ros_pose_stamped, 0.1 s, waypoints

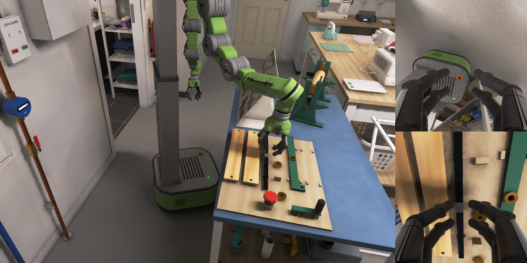R 204 -687 926, -7 3 -100, 91 -42 -8, 24, tips 19 -20 146, 18 20 146, -18 20 147, -18 -20 147. L 134 388 604, -6 -20 -98, 98 19 -10, 40, tips 18 28 147, 18 -27 147, -18 -27 147, -18 27 147. Base. Camera -276 -1438 1574, 20 80 -56, 97 -22 3
right_pose: {position: {x: 0.2041, y: -0.6871, z: 0.9262}, orientation: {x: -0.841, y: -0.540, z: 0.022, w: 0.032}}
right_gripper: {position: 0.0236}
right_thumb: {thumb_x: 0.0186, thumb_y: -0.0199, thumb_z: 0.1465}
right_index: {index_x: 0.0184, index_y: 0.0198, index_z: 0.1463}
right_middle: {middle_x: -0.0184, middle_y: 0.0203, middle_z: 0.1465}
right_ring: {ring_x: -0.0184, ring_y: -0.0202, ring_z: 0.1469}
left_pose: {position: {x: 0.1344, y: 0.3877, z: 0.6043}, orientation: {x: 0.630, y: 0.770, z: -0.096, w: 0.040}}
left_gripper: {position: 0.0396}
left_thumb: {thumb_x: 0.0184, thumb_y: 0.0282, thumb_z: 0.1468}
left_index: {index_x: 0.0184, index_y: -0.0274, index_z: 0.1468}
left_middle: {middle_x: -0.0184, middle_y: -0.0274, middle_z: 0.1468}
left_ring: {ring_x: -0.0184, ring_y: 0.0274, ring_z: 0.1468}
base: {forward: 0.0000, left: 0.0000, turn_left: 0.000}

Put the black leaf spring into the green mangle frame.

right_pose: {position: {x: 0.2021, y: -0.6859, z: 0.8923}, orientation: {x: -0.843, y: -0.536, z: 0.019, w: 0.028}}
right_gripper: {position: 0.0242}
right_thumb: {thumb_x: 0.0186, thumb_y: -0.0190, thumb_z: 0.1460}
right_index: {index_x: 0.0184, index_y: 0.0204, index_z: 0.1464}
right_middle: {middle_x: -0.0184, middle_y: 0.0205, middle_z: 0.1462}
right_ring: {ring_x: -0.0184, ring_y: -0.0202, ring_z: 0.1468}
left_pose: {position: {x: 0.1347, y: 0.3880, z: 0.6038}, orientation: {x: 0.630, y: 0.770, z: -0.094, w: 0.042}}
left_gripper: {position: 0.0392}
left_thumb: {thumb_x: 0.0184, thumb_y: 0.0286, thumb_z: 0.1469}
left_index: {index_x: 0.0184, index_y: -0.0277, index_z: 0.1469}
left_middle: {middle_x: -0.0184, middle_y: -0.0277, middle_z: 0.1469}
left_ring: {ring_x: -0.0184, ring_y: 0.0277, ring_z: 0.1469}
base: {forward: -0.0002, left: -0.0007, turn_left: 0.000}
